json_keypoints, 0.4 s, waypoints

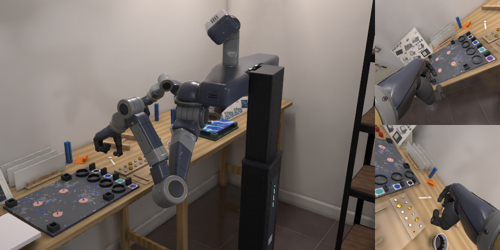R 529 -79 206, 5 11 -99, 93 36 9, 12, tips 17 28 107, 18 66 108, 6 44 74, -10 41 66, -22 39 59. L 322 381 274, 0 0 -100, -100 0 0, 15, tips 17 -26 107, 17 -68 108, 6 -44 74, -10 -40 66, -21 -39 60. Base. Camera -589 1463 934, 45 -82 -36, -88 -48 0
{"right": {"points": [522.2, -92.4, 325.0, 513.8, -85.2, 204.5, 543.5, -73.6, 207.3], "thumb": [16.9, 27.7, 106.8], "index": [17.7, 65.8, 108.3], "middle": [6.4, 43.8, 73.8], "ring": [-10.3, 40.5, 66.0], "little": [-21.8, 39.4, 59.4]}, "left": {"points": [322.0, 381.0, 393.7, 304.5, 380.5, 273.7, 339.5, 380.6, 273.6], "thumb": [17.5, -25.9, 106.6], "index": [17.1, -68.3, 107.6], "middle": [6.3, -43.6, 73.8], "ring": [-9.5, -40.0, 65.8], "little": [-20.9, -38.8, 59.7]}, "base": [0.0, 0.0, 0.000]}

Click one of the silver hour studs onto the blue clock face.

{"right": {"points": [521.3, -113.9, 322.1, 505.4, -117.7, 202.2, 536.6, -110.3, 202.1], "thumb": [16.9, 27.7, 107.5], "index": [18.2, 65.5, 108.3], "middle": [6.4, 43.6, 73.6], "ring": [-10.3, 40.5, 65.2], "little": [-21.6, 39.4, 59.5]}, "left": {"points": [322.0, 381.1, 393.4, 304.5, 380.7, 273.4, 339.6, 380.8, 273.4], "thumb": [17.4, -25.6, 106.6], "middle": [6.3, -43.8, 73.3], "ring": [-9.6, -39.9, 65.7], "little": [-20.6, -38.8, 59.7]}}
